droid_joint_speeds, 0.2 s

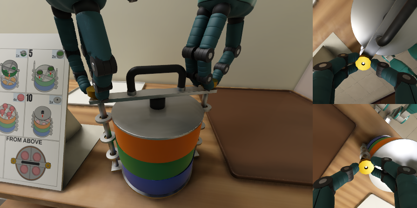R joints 86 50 -62 110 93 -96 -47, 405 -96 192, -3 3 -100, -56 83 4, 19, tips 0 -18 145, 12 18 146, -12 18 146. L joints 115 52 -95 119 -77 72 -55, 369 81 192, 4 3 -100, -78 -63 -5, 19, tips 0 18 145, 12 -18 146, -12 -19 146. Torso joints 481. Base. Head -1 30. Camera 199 -2 261, 87 -1 -50, -1 -100 0

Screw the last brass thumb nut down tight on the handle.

[-0.01, 0.05, -0.02, 0.11, -0.06, 0.05, 2.26, 0.97, 0.000, 0.005, -0.002, 0.000, -0.006, -0.001, 0.000, -0.005, 0.000, -0.18, 0.09, 0.19, 0.07, -0.13, 0.05, -2.16, 0.96, 0.000, 0.000, 0.000, 0.000, 0.000, 0.000, 0.000, 0.000, 0.000, 0.002, 0.000, 0.000, 0.00, 0.00, 0.00]
